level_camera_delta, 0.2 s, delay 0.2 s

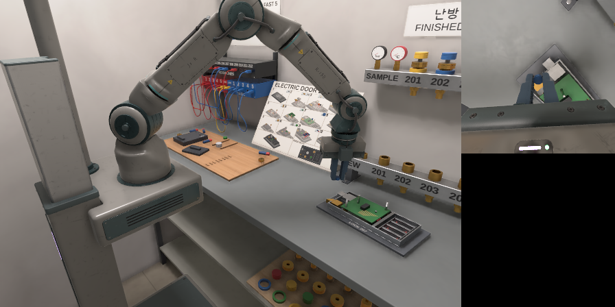R 299 416 759, 1 99 11, 100 0 -7, 14. Base. Camera 511, -2 40 92, 100 5 0

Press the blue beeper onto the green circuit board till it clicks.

R561512416499488499494 B500500500
